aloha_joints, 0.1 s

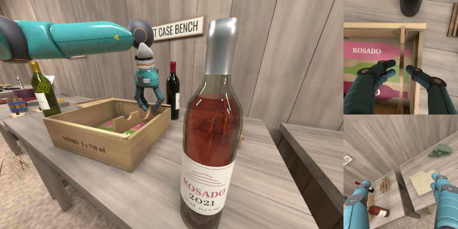R joints 32 89 58 136 -75 97 -17, 290 -305 510, 87 24 -43, 4 -91 -42, 126, tips 0 -75 146, 12 74 147, -12 74 147. L joints 36 80 -23 113 -110 93 -31, 430 429 123, 19 17 -97, 40 -91 -8, 21, tips 0 20 145, 12 -19 147, -12 -19 147. Torso joints 480. Base. Head 44 21. Camera 175 65 255, 67 65 -35, 70 -72 0
[0.637, 1.404, -0.393, 1.972, -1.917, 1.624, -0.539, 0.17, 0.000, 0.020, 0.145, 0.012, -0.019, 0.147, -0.012, -0.019, 0.147, 0.565, 1.547, 1.007, 2.376, -1.317, 1.690, -0.298, 1.00, 0.000, -0.075, 0.146, 0.012, 0.074, 0.147, -0.012, 0.074, 0.147, 0.480, 0.000, 0.000, 0.000, 0.771, 0.358]

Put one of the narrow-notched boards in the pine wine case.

[0.637, 1.404, -0.393, 1.971, -1.917, 1.624, -0.540, 0.12, 0.000, 0.016, 0.145, 0.012, -0.013, 0.147, -0.012, -0.014, 0.147, 0.565, 1.547, 1.007, 2.376, -1.317, 1.690, -0.298, 1.00, 0.000, -0.075, 0.146, 0.012, 0.074, 0.147, -0.012, 0.074, 0.147, 0.480, 0.000, 0.000, 0.000, 0.769, 0.358]
